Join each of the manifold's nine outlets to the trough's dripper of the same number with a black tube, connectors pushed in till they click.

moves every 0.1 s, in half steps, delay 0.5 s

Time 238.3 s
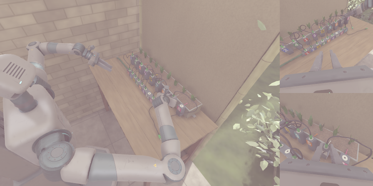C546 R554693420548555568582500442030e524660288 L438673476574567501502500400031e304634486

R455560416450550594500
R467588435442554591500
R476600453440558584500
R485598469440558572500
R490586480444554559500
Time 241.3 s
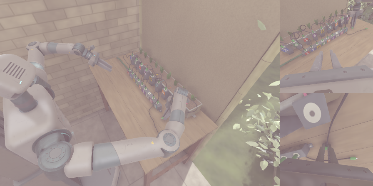C546 R538723392473596498505499400012e523657315 L438673476574567501502500400031e304634486

R482406497520482477500
R476380500531474463500
R464362506540466450500
R452354519544462437500
R436350539546458425500
R418366566544458417500
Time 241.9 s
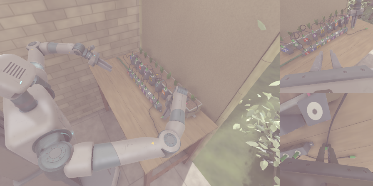C546 R538718392477597500507502400012e524653310 L438673476574567501502499400031e304634486

R403390596539458410500
R396434621534460407500
R398478642528462405500
R413520653524468415500
R430552656517476432500
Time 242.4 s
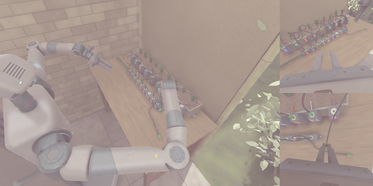C546 R530692396511596526534520408012e527643295 L438673476574567501502500400031e304634486

R458574647510484455500
R489588634
R516588611504496489500
R537580584
R542560557
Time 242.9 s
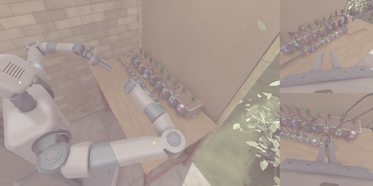C546 R512684420552568551565507424012e523645318 L438673476574567501502499400031e304634486

R540540534
R529524518
hold
hold
hold
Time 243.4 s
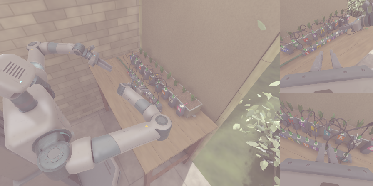C546 R510700444559558557569500428012e516655335 L438673476574567501502500400031e304634486

hold
hold
hold
hold
R502504498
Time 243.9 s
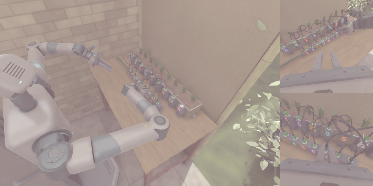C546 R514705447559557557569500428012e516657335 L438673476574567501502500400031e304634486

R504512499
R505518497
R503518496500498500500
R501520496498492502500
R499522496498484502500
R497522495495478503500
R497522495495478503500
R499522496495484503500
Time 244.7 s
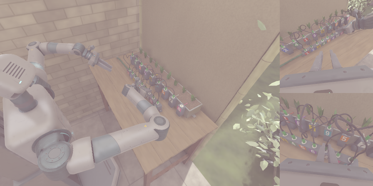C546 R515707447559558557569500428012e516658335 L438673476574567501502500400031e304634486

R499520496
hold
hold
hold
R501526496495496503500
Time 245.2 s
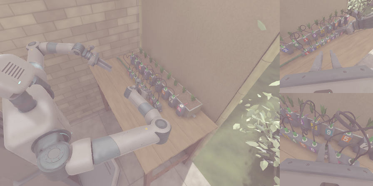C546 R515708447552558563577500436012e518658330 L438673476575567501502500400031e304634486

R499534496493492505500
R499542494493486507500
R499548494491480506500
R499552494491476506500
R499554494489474506500
R499554494489474506500
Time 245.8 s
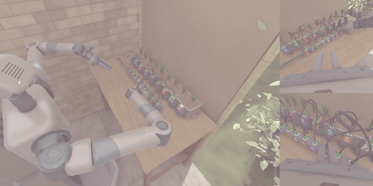C546 R515708447550558564579500438012e518657328 L438673476575567501502500400031e304634486

R499550494489476506500
R499544494491482506500
hold
hold
hold
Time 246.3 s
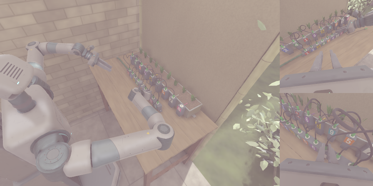C546 R515710448540558571587500450012e521656322 L438673476575567501502500400031e304634486

hold
R499530494493500503500
R499518496495500503500
R499504496498500502500
R498494498500500500519
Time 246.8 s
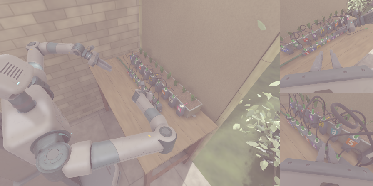C546 R515710448533559574591500459012e522655320 L438673476575567501502500400031e304634486

R498492498
hold
hold
R497492495
R497492493
R494490489
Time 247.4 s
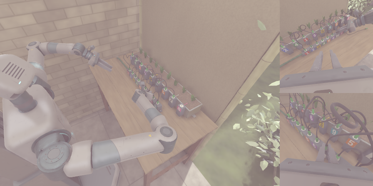C546 R515711447533559574591500459031e522655319 L438674476574567501502499400031e304634486

R486480479
R478468467
R470454452
R465444437
R460434417
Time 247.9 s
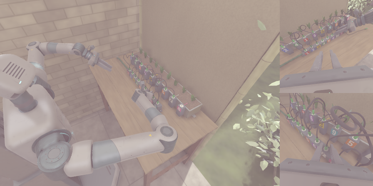C546 R514709447533559574591500459031e522654319 L438673476574567501502500400031e304634486

R459430403499502504500
R464428389497508516500
R469430380494514531500
R479438374488528553500
R486444369484540572500
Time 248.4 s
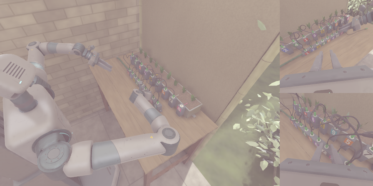C546 R510702440534559574591500459031e524650313 L438673476574567501502500400031e304634486

R497454365476556587500
R502460360468568594500
R510470357460580592500e493438438
R517480357455590587500
R526492358451600576500
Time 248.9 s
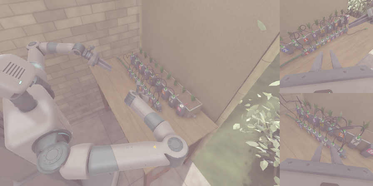C546 R505689418529566569586514450031e527639296 L438673476575567501502500400031e304634486

R532504362448608561500
R541520365445616545500
R547534370442620528500e498474510
R553552380439620511500
R555566392436620494500
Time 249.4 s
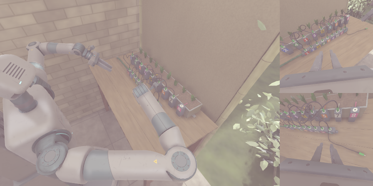C546 R507683392510591540536535413031e526629283 L438673476574567501502499400031e304634486

R551580412435616478500
R547584432436610464500e505506607
R537582454441598454500e498486622
R530576469450582452500e491470626
R522564482463562459500e488474610
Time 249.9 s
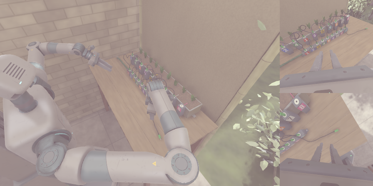C546 R516689368502600500458501409031e525625284 L438673476574567501502500400031e304634486

R516552489476542467500
R511538494486526479500
R509526496494512489500
R505516497
hold
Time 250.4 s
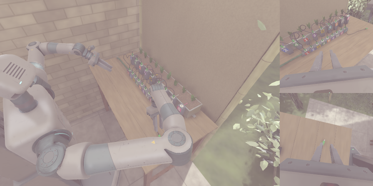C546 R524705357510590458409491459031e525622305 L438673476574567501502500400031e304634486

hold
hold
hold
R500518500
R500538500
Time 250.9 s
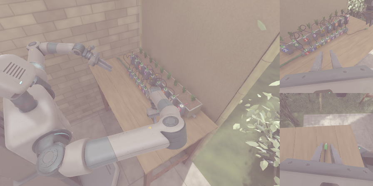C546 R526711356514585449403500474031e524623311 L438673476574567501502500400031e304634486

R498556500
R500558500
R498546500
R498532498
R500518498
hold
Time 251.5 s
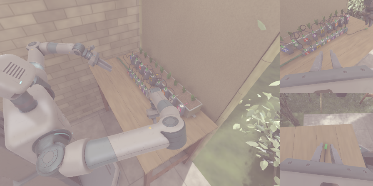C546 R526715356514585449404500474031e524626313 L438673476574567501502500400031e304634486

hold
R498500498500500500469
hold
R498498498
hold
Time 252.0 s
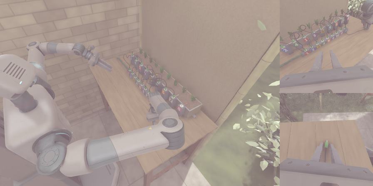C546 R526723357514585449404500474031e524630314 L438673476574567501502500400031e304634486

hold
hold
R500484498
R502464500502500498500
R507428505515504497500
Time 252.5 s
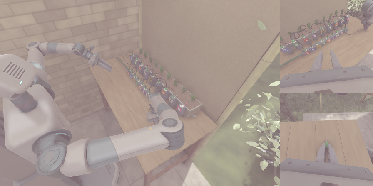C546 R526723357514585449404500474012e524631314 L438673476574567501502500400031e304634486

R517396515530506491500
R537372533557512486500
R553366555585516483500e498434349
R575378577607520485500e494464324
R592394596620522488500
R608418610625522493500
R618440620628522500500
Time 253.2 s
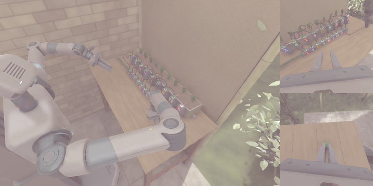C546 R528712358515589456403504475012e524622305 L438673476574567501502499400031e304634486

R622462622629518506500
R622480620626516511500e490622421
R612494606607512514500
R600504588587510512500
R576510563555508508500
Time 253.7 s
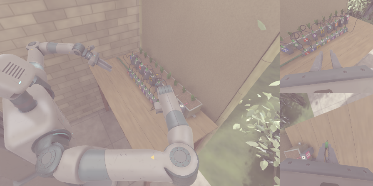C546 R543692375519596521402520499012e524623274 L438673476575567501502500400031e304634486

R553512542532506504500
R528510526
R512506512
hold
hold
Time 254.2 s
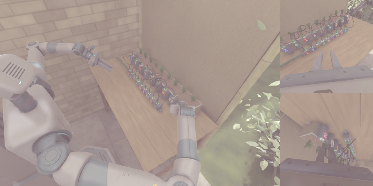C546 R563689398515560578401503517012e523643265 L438673476574567501502500400031e304634486

hold
hold
hold
R498500500
hold
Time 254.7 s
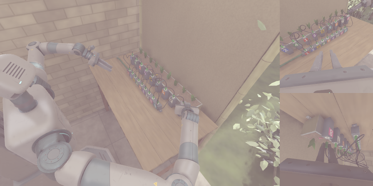C546 R568690402516553583402500519012e524647268 L438673476574567501502500400031e304634486

hold
R498506500
R498512500
R498518498
R498520498
R496522497498492502500
R496526497496484501500
R494534497491474502500
R493544497489470502500
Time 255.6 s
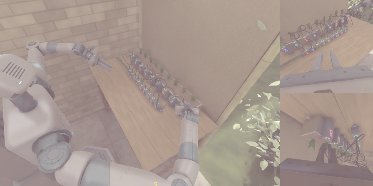C546 R568692402516553583402500519012e524648268 L438673476574567501502500400031e304634486

R492550499489468502500
R490554498489468504500
R490556498487468504500
R490550498487470504500
R492550499487470502500
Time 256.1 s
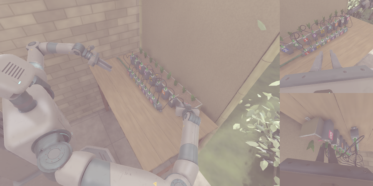C546 R568694402509554584401500511012e524652270 L438673476575567501502500400031e304634486

R492550499487472502500
R492548499487478502500
hold
hold
hold
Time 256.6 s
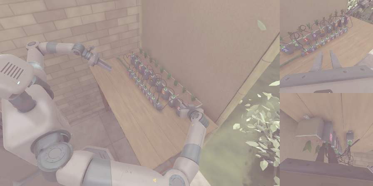C546 R568696402493554584400500491013e524657277 L438673476575567501502500400031e304634486

hold
R492534499492498500500
R494520499494498501500
R496506499496500499500
R498496500500500500518
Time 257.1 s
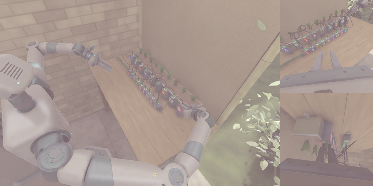C546 R568696402485555582402500481012e524658282 L438673476575567501502500400031e304634486

R498492500
hold
hold
R497490493
R498484477
R499470453
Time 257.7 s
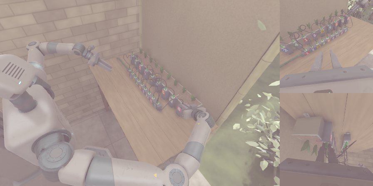C546 R568697402485554582402500482030e524658281 L438673476574567501502500400031e304634486

R491448417498504500500
R477428386498510500500e480456380
R456418368496518501500e465440347
R434418362496522501500
R419424367494526501500
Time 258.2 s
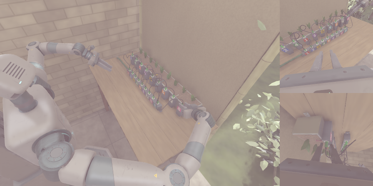C546 R568694400485555582402500481030e524657278 L438673476574567501502500400031e304634486

R413432376494526501500
R423446402496524501500
R438462427498518502500
R461478458498512502500
hold
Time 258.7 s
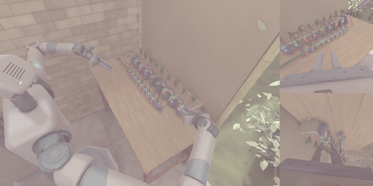C546 R561680376494557582400500493030e518646250 L438673476574567501502500400031e304634486

hold
hold
hold
hold
L512502502502488498494
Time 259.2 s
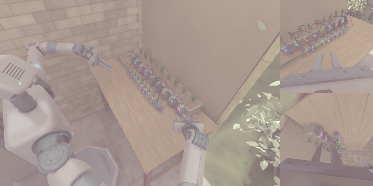C546 R551672362504559581400500506030e509641233 L438673476574567501502500400031e304634486

L527506507503474496500
L553514520505456493500
L576518530510442490500e619498540
L597522549513432484500e656508545
L616524566515422476500e696522543
L627528583516418468500e716534532
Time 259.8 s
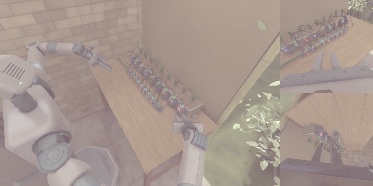C546 R550672362504559581400500506030e509641232 L439673476575567503504500400025e306634487

Re502502502 L631530594519416463500e727552516
L628532599517426464500e708558500
L623536602514444470500e671554489
L617540605510464479500e635532483
L612544610506480489500e603518483
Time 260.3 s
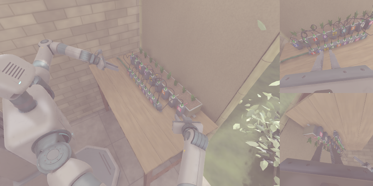C546 R551673362504559581400500506030e509641232 L455678485571560537543505410025e334635495

L602542607e580508484
L588540598e564510485
L569532580e551510487
L546522559
L525514539
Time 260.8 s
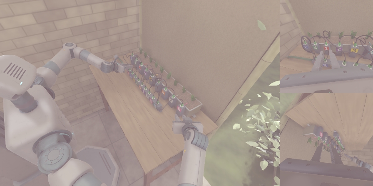C546 R551673362504559581400500506030e509640232 L480685505559542569576500435025e366643495

L510508520
hold
L499500504
hold
hold
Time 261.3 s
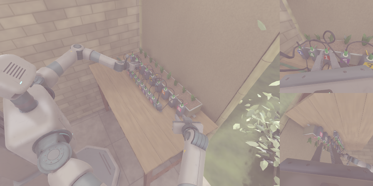C546 R551673362504559581400500506030e508640232 L495692521557541571578500437025e375644493

hold
L503502507
L510504514498500500500
L515508519498500502500
L518508522
L518508522497500504500
L517508519
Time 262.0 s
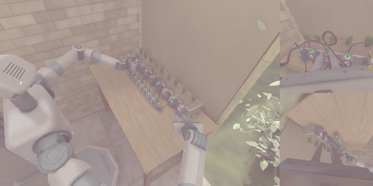C546 R551673362504559581400500506030e508640232 L496693523558541571578500437025e376645493

L512504514498500502500
hold
hold
L498498502500500500497
hold
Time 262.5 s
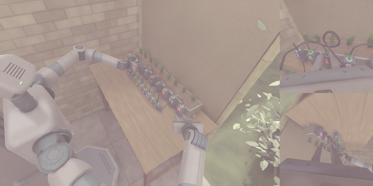C546 R551673362504559581400500506030e508640232 L499695527557543570578500437025e379645492

L498498500500500500479
hold
hold
hold
hold
